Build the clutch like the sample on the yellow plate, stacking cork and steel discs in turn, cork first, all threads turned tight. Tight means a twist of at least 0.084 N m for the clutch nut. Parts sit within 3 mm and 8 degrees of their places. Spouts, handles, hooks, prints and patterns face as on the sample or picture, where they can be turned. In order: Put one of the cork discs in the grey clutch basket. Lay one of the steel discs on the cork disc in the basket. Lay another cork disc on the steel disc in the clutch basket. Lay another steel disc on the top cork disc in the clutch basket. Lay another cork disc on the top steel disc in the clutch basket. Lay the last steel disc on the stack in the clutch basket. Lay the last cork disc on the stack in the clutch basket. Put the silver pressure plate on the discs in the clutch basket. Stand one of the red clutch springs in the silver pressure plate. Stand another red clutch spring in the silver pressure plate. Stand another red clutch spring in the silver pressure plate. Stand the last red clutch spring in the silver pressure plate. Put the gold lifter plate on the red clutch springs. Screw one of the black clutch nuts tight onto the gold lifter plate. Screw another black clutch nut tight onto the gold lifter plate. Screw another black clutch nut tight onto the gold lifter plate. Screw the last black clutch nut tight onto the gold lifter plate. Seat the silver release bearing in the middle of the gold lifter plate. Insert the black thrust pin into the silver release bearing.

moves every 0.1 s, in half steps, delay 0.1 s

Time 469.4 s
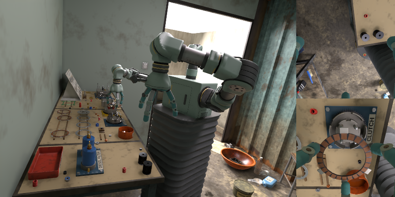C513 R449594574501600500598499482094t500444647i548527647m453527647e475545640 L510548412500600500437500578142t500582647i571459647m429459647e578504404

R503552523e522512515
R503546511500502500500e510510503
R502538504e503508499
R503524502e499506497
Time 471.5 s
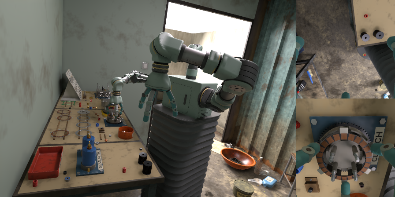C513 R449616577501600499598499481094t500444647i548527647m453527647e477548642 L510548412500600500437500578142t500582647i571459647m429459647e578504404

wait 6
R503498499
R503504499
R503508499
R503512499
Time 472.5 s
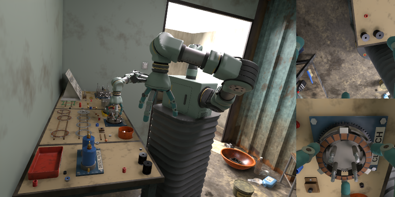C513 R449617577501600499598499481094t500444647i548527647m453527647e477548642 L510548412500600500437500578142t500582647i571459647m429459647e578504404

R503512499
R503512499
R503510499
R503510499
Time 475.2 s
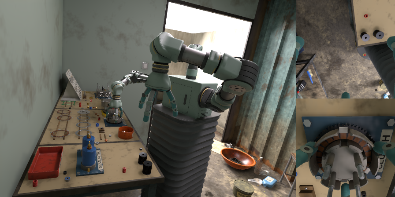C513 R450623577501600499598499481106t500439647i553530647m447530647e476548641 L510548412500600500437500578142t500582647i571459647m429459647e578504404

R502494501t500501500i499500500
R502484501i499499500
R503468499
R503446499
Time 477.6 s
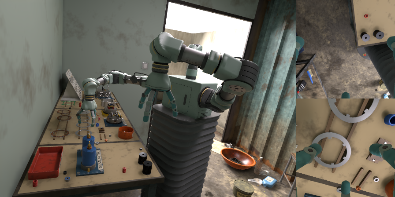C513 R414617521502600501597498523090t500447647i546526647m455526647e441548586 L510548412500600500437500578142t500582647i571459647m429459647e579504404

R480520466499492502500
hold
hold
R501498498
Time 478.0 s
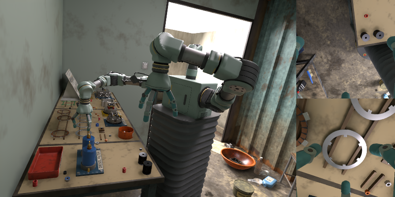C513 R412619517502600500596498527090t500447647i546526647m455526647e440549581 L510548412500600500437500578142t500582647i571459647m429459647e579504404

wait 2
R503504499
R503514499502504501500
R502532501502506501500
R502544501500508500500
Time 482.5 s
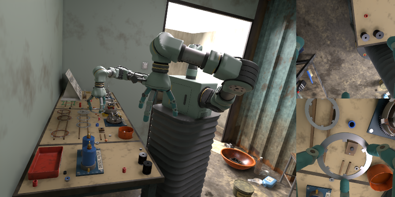C513 R429594545501600500600499503080t500451646i543523647m458522647e451540612 L510548412500600500437500578142t500582647i571459647m429459647e579504404

R578470618503524499500
R577480620502524501500
R574496616502524501500
R572510608500522500500
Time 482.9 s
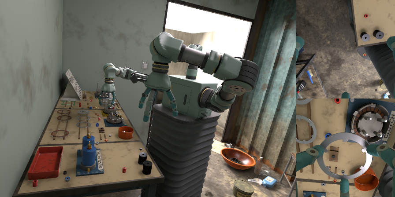C513 R439591561501600500600499492080t500451646i543523647m458522647e459541625 L510548412500600500437500578142t500582647i571459647m429459647e579504404

R560528588501518498500
R546540565501512498500
R529548542501508498500
R518550524
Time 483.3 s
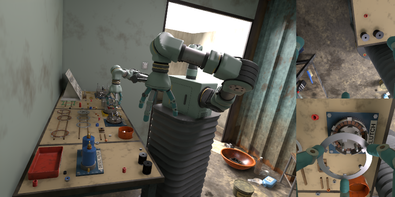C513 R448595575501600500598499482080t500451646i543523647m458522647e473545638 L510548412500600500437500578142t500582647i571459647m429459647e578504404

R509550512e516512509
R506550506e506510501
R503550502e500510500
R504550500
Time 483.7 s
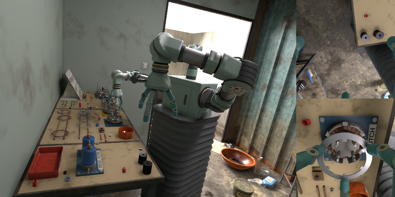C513 R449604577501600500598499481080t500451646i543523647m458522647e476547641 L510548412500600500437500578142t500582647i571459647m429459647e578505404

R504550500
R504550500
R503544499
R503536499
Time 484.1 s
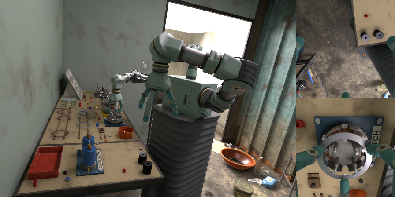C513 R449613577501600500598499481080t500451646i543523647m458522647e476548641 L510548412500600500437500578142t500582647i571459647m429459647e578504404

R503522499
hold
hold
hold
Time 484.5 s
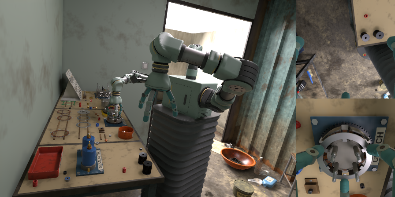C513 R449616577501600500598499481080t500451646i543523647m458522647e476548641 L510548412500600500437500578142t500582647i571459647m429459647e578504404

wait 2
R504498500499500502500
R504502500497500501500
R506506501
R504508500
R504510500
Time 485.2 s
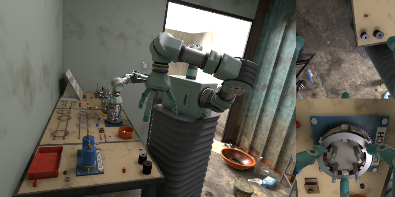C513 R449617577501600499598499481080t500451646i543523647m458522647e477548641 L510548412500600500437500578142t500582647i571459647m429459647e578504404

R503510499
R503510499
R503510499
R503510499
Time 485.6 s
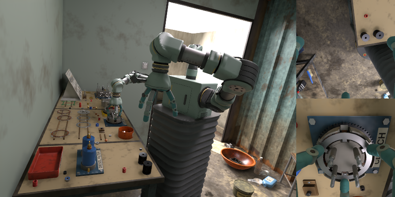C513 R449619577501600499598499481080t500451646i543523647m458522647e477548641 L510548412500600500437500578142t500582647i571459647m429459647e578504404

R503510499
R502510501
R503510499
R503512499
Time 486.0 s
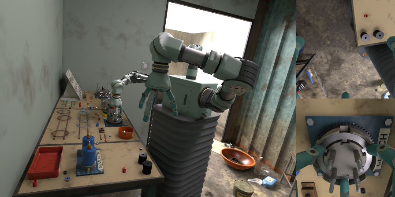C513 R449621577501600499598499481080t500451646i543523647m458522647e476548641 L510548412500600500437500578142t500582647i571459647m429459647e578504404

R503512499
R503512499
R503508499
R503496499
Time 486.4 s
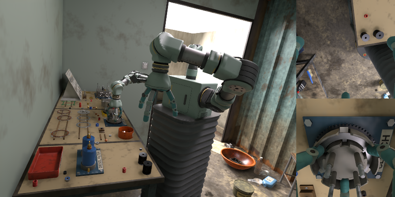C513 R449623577501600499598499481080t500451646i543523647m459522647e476548641 L510548412500600500437500578142t500582647i571459647m429459647e578504404

hold
hold
hold
hold
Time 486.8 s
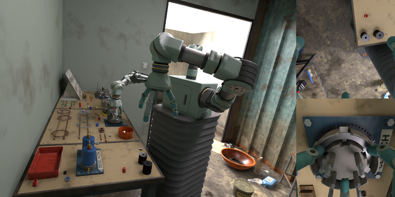C513 R449623577501600499598498481080t500451647i543523647m459522647e476548641 L510548412500600500437500578142t500582647i571459647m429459647e578504404

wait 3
Rm521490495
Rt500508499i485494498m515494497
Rt500501500i495500500m503500500
Rt500496500i502504500m496504500
Rt500495500i503504500m495505500
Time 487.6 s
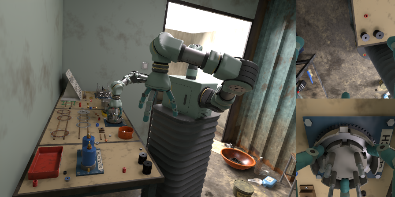C513 R449623577501600499598499481081t500451647i543523647m459523647e476548641 L510548412500600500437500578142t500582647i571459647m429459647e578504404

Rt500495500i504504500
R503498499t500496500i503504500
Rt500497500i502504500
R503496499
R503486499i500503500
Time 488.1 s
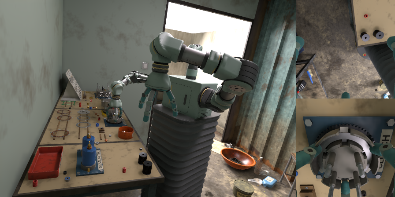C513 R449623577501600499598499481091t500446647i547527647m454526647e476548641 L510548412500600500437500578142t500582647i571459647m429459647e578504404

R503472499
R503448499t500501500i498500500m502499500
R503428499t500506500i493496500m506496500
R504410500t500510500i488493499m511494499
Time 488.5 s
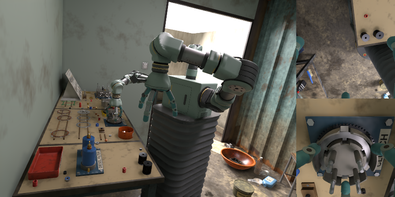C513 R449620577501600499598499481093t500445647i548528647m454526647e477548641 L510548412500600500437500578142t500582647i571459647m429459647e578504404

R502404501m510494499
R495402501t500501500i498499500m502499500
R482410503500502500500t500490500i510505501m490506501
R454432508502506501500t500485500i515509500m484509500
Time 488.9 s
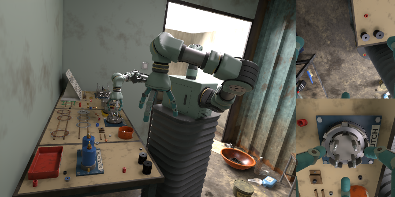C513 R449604577501600499598499481073t500453647i538522646m463521646e477547642 L510548412500600500437500578142t500582647i571459647m429459647e578504404

R428460514502510501500m486508500
R400494519502512501500i507504500
R387520521502514501500
R389536522501514503500
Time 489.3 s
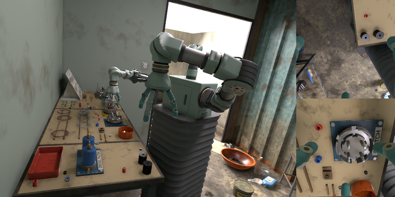C513 R437599579501600499597499476105t500440647i552530647m448530647e473546639 L510548412500600500437500578142t500582647i571459647m429459647e578504404

R404540519501512503500
R429534515501508503500
R453524510501506503500
hold
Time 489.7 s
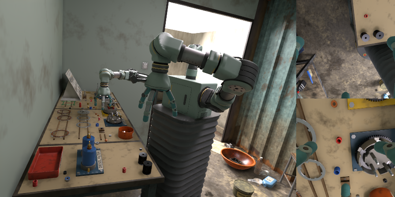C513 R422605582501600500596499470106t500439647i553530647m447530647e469546635 L510548412500600500437500578142t500582647i571459647m429459647e579504404

hold
R499500502
hold
hold
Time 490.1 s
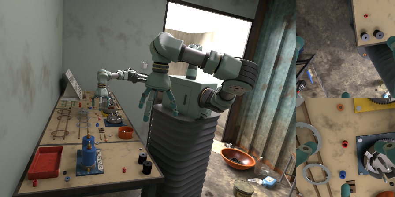C513 R420606582500600500595500469106t500439647i553530647m447530647e468546634 L510548412500600500437500578142t500582647i571459647m429459647e579504404

hold
B500500501
B499498509
B497495522
B495491538
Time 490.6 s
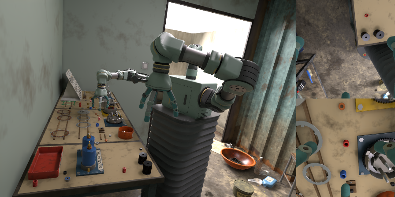C513 R418606579500600500596500472106t500439647i553530647m447530647e465546633 L513548411500600500435500576142t500582647i571459647m429459647e582504405

B494489551
B493486562
B492484570
B491483576
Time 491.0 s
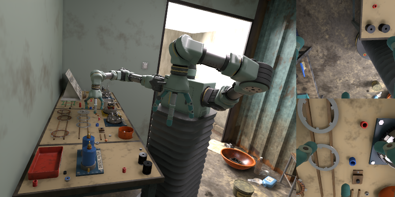C513 R411606559500600500599500488106t500439647i553530647m447530647e449546619 L532548409500600500423500564142t500582647i571459647m429459647e601504414

B491483578
B491483576
B492484570
B493486562
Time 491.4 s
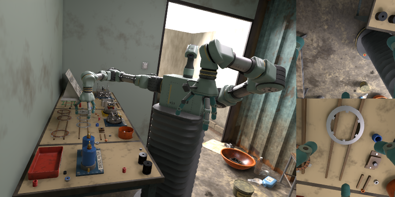C513 R407606532500600500600500510106t500439647i553530647m447530647e431546598 L558548411500600500411500547142t500582647i571459647m429459647e624504430

B494489551
B495492538
B497495522
hold
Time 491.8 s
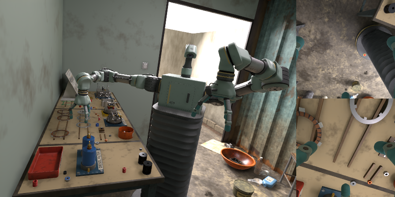C513 R407606517500600500598500521106t500439647i553530647m447530647e423546586 L571548414500600500407500536142t500582647i571459647m429459647e634505441

hold
hold
hold
hold
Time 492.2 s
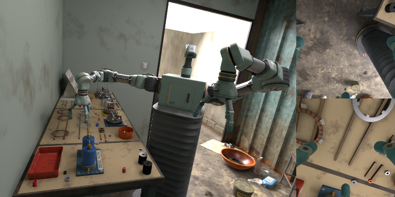C513 R407606517500600500598500521106t500439647i553530647m447530647e423546586 L571548414500600500407500536142t500582647i571459647m429459647e634504441

R494500499500502500500
R482506495500504500500
R461516484500508500500
R439528477500512500500
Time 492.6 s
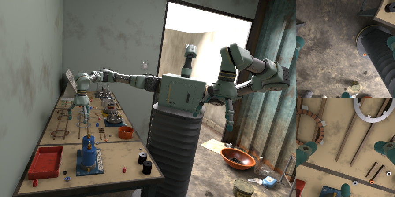C513 R406607516500600500598500520106t500439647i553530647m447530647e423546585 L571548414500600500407500536142t500582647i571459647m429459647e634504441

R413538466501518498500
R397546462501522498500
R396548461501522498500
R404542466500520500500
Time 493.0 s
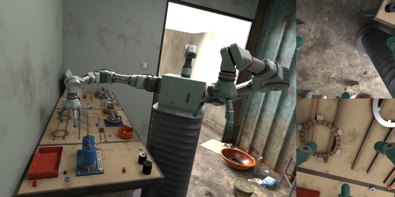C513 R390614510502600500600498509106t500439647i553530647m447530647e420546573 L571548414500600500407500536142t500582647i571459647m429459647e634504441

R427532474500514500500
R452520484499510502500
R474510492
R490502497
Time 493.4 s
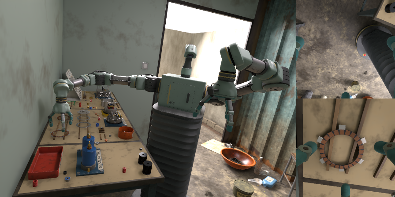C513 R380619507502600500600498502106t500439647i553530647m447530647e419548564 L571548414500600500407500536142t500582647i571459647m429459647e634504441

hold
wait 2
R502504501500502500500
R503514499
R501532498
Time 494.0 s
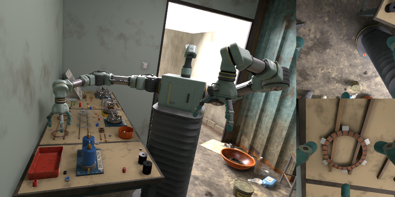C513 R380620506502600500600498502106t500439647i553530647m447530647e419549563 L571548414500600500407500536142t500582647i571459647m429459647e634504441

R502544497500502500500
R503544499
R503536499500502500500
R503520499
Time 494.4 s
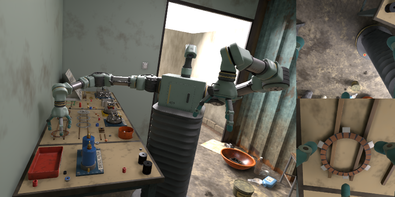C513 R379626506502600500600498501106t500439647i553530647m447530647e419551561 L571548414500600500407500536142t500582647i571459647m429459647e634504441

hold
hold
Rt500503500i497498500
hold
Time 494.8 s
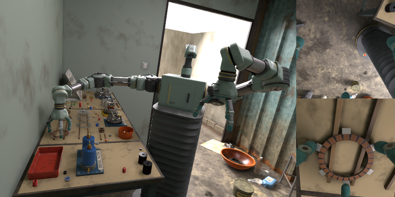C513 R379628506502600500600498500107t500438646i553531647m447531647e419551561 L571548414500600500407500536142t500582647i571459647m429459647e634504441

Rt500509500i492496500m508495500
hold
hold
Rt500508500i493496500m507496500
R503502502t500507500i492495500m506497500
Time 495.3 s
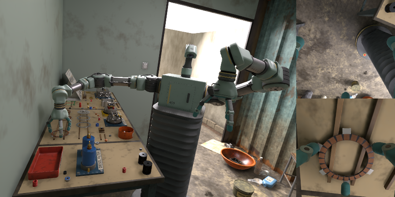C513 R379628506502600500600498500097t500444646i550529647m452528647e419551561 L571548414500600500407500536142t500582647i571459647m429459647e634504441

Rt500507500i491495500m508496500
Rt500507500i489494500m509495500
Rt500508500i488493500m510495500
Rt500509500i487493500m512494500
R503500502500500500500t500510500i485492500m513493500
R503494502t500511500i484491500m514492500
R503482502t500512499i483490499m515492499
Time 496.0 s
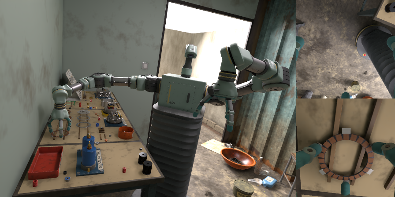C513 R380628506502600500600498500094t500447647i550528647m452527647e419551561 L571548414500600500407500536142t500582647i571459647m429459647e634504441

R503460502t500513499i482490499m517491499
R506436501t500514499i481489498m518490498
R523424497500502500500
R543424493500506500500
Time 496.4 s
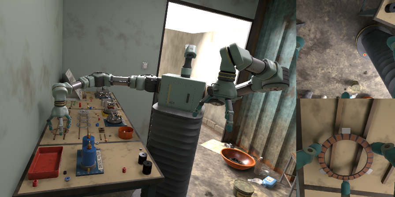C513 R380621506502600500600498500094t500447647i549528647m452527647e419549563 L571548414500600500407500536142t500582647i571459647m429459647e634504441

R573440484500510500500
R600458479500514500500
R622480473500516500500
R632496470500518500500
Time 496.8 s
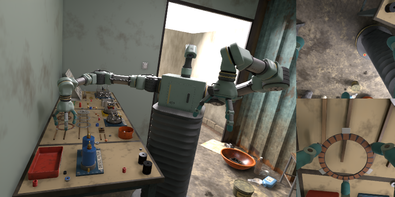C513 R393614502501600500600499494094t500447647i549528647m452527647e420547567 L571548414500600500407500536142t500582647i571459647m429459647e634504441

R635510469500518500500
R631518472501518498500e498502487
R618522475501516498500
R600520479499514497500
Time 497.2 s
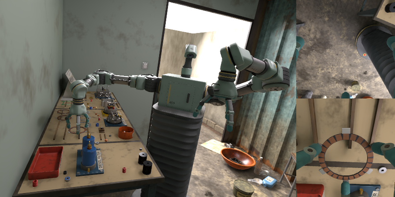C513 R411616498501600500599499485094t500447647i549528647m452527647e420548568 L571548414500600500407500536142t500582647i571459647m429459647e634504441

R574516483
R552512490500506500500
R531506495500504500500
hold
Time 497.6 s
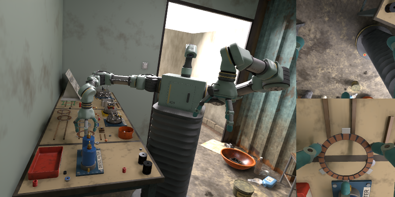C513 R422619495501600500598499480094t500447647i549528647m452527647e420548565 L571548414500600500407500536142t500582647i571459647m429459647e634504441

hold
hold
hold
B498499501
B493496503
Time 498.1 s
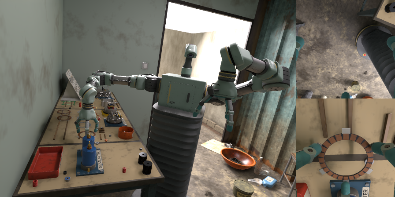C513 R423619495502600500598498479094t500447647i549528647m452527647e420548565 L571548414500600500407500536142t500582647i571459647m429459647e634504441

B486491505
B478486508
B470481511
B463477513
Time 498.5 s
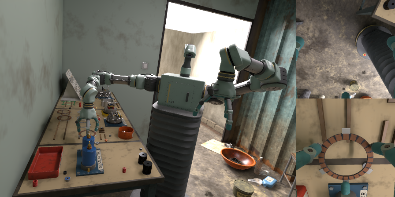C513 R423619501501600500598499481094t500447647i549528647m452527647e417548572 L572548423500600500406500534142t500582647i571459647m429459647e635504452

B457473515
B452470518
B447466520
B443464521
